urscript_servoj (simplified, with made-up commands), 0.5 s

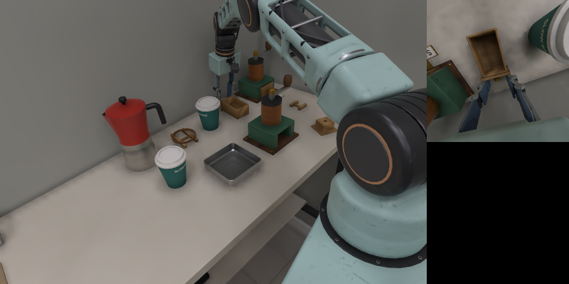R joints 33 68 -10 46 15 58 -27, 612 -425 36, 15 -4 -99, 29 96 0, 44. Torso joints 407. Base. Camera 29 334 543, 53 -61 -59, -80 -60 -10
servoj([0.5835, 1.1937, -0.1801, 0.8058, 0.2639, 1.0146, -0.4641])
rq_move(173)
set_torso([0.407])
set_base([0.000, 0.000, 0.0000])

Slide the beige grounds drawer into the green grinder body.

servoj([0.5838, 1.1952, -0.1792, 0.8082, 0.2642, 1.0088, -0.4650])
rq_move(247)
set_base([0.000, 0.000, 0.0001])
